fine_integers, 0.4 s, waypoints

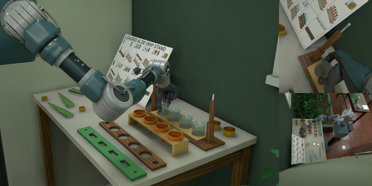R 602 -74 50, -1 0 -100, 81 59 -1, 50, tips 16 13 124, 24 78 125, 6 77 125, -11 43 56, -22 42 50. Base. Camera -91 -1174 595, 43 83 -35, 89 -46 1
60225,-7424,4963,-14252,-27953,85,4987,1597,1261,12430,2396,7820,12542,602,7674,12539,-1058,4272,5587,-2206,4167,5046,0,0,0

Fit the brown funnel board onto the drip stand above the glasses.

59988,-7505,7965,-14313,-27925,68,7215,1538,286,12433,2397,9067,12542,605,9026,12542,-1000,4003,6226,-2120,3957,5643,-14,13,2
